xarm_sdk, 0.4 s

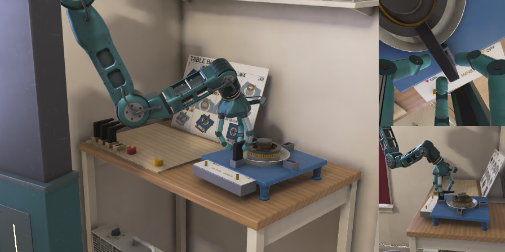R 428 -286 128, 5 -12 -99, -98 -19 -2, 37, tips 0 -26 152, 25 15 153, -22 13 152. Base. Camera -923 -949 646, 81 50 -29, 52 -85 0
arm.set_servo_cartesian([428.4, -286.2, 127.6, -178.7, -7.4, -79.5])
arm.set_gripper_position(212)
arm.move_thumb(0.0, -25.9, 151.8)
arm.move_index(25.3, 14.6, 152.6)
arm.move_middle(-21.7, 12.5, 152.1)
base.move(0.0, 0.0, 0.0)

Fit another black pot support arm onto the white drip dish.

arm.set_servo_cartesian([428.3, -286.3, 135.7, -178.6, -7.4, -79.6])
arm.set_gripper_position(223)
arm.move_thumb(0.0, -28.0, 152.3)
arm.move_index(24.4, 13.6, 152.7)
arm.move_middle(-23.0, 13.2, 152.2)
base.move(-0.1, 0.0, 0.0)
